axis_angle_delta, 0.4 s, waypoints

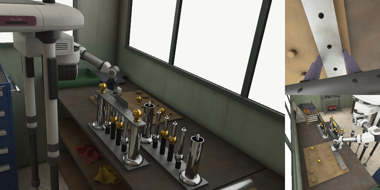R 583 113 857, -1 0 -100, -100 9 1, 50. Base. Camera -270 -1229 1563, 59 72 -36, 79 -60 9

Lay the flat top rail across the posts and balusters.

position: 0.2 -3.1 8.1; rotation: 0.35 -0.93 -0.15 0.2; gripper: 4.0
base: 0.0 0.0 0.0
